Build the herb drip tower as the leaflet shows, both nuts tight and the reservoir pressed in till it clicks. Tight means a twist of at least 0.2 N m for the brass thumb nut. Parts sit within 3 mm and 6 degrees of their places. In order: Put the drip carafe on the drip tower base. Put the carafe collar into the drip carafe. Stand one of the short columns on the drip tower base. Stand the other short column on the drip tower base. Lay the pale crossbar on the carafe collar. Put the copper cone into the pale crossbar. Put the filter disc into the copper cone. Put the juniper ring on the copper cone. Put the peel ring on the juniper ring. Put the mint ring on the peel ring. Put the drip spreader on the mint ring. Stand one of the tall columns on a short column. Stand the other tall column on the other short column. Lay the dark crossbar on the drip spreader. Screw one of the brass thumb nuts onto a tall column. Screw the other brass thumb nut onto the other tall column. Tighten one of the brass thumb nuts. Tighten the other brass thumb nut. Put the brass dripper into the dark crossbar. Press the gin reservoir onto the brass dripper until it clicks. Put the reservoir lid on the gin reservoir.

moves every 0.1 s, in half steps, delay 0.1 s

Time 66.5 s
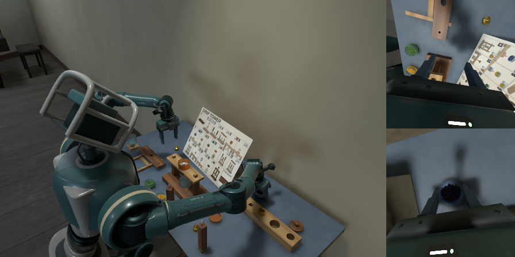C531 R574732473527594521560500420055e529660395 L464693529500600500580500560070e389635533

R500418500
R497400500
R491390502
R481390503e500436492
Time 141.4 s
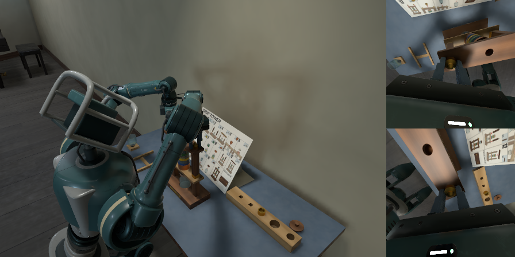C531 R496660467500600499592501539026e493590393 L471660503500600500516500401025e404627529

R500496500
R499496499500492500500 L500498500500492500500
R500500500500452500500 L500498500500454500500e496486496
R500502500500410500500 L501500501500412500500
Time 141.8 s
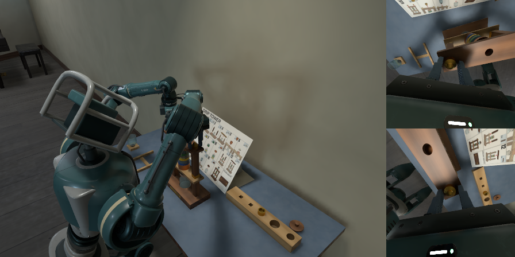C531 R496660467500600500591500541036e493590393 L471660503500600500518500402035e404627529

R500502500497388500500 L501500501500388500500
R499502501499386499500 L500500500500384500500e495482494
R499502501500384500500 L500500500500384500500
R499500499500384500500 L500500500500384500500
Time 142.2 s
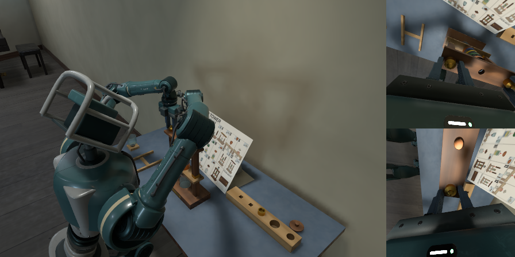C531 R496660467500600500542500591035e501595392 L471660503500600500578500437035e402624527

R500502500500384500500 L500502500500384500500e492480491
R500502500499384499500 L500500500500382500500
R500502500499384499500 L500500500501382499500
R500500500499384501500e524526505 L500500500500384500500e493478490
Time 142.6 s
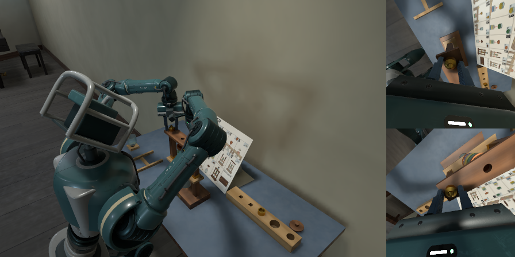C531 R496660467500600500451500587035e510603393 L471660503500600500597500526035e401619525

R499500501499384501500 L500500500500384500500
R499500501500384500500 L500500500500384500500
R499502501500384500500 L500500500501384499500
R500502500500384500500 L500500500501384499500e494476487
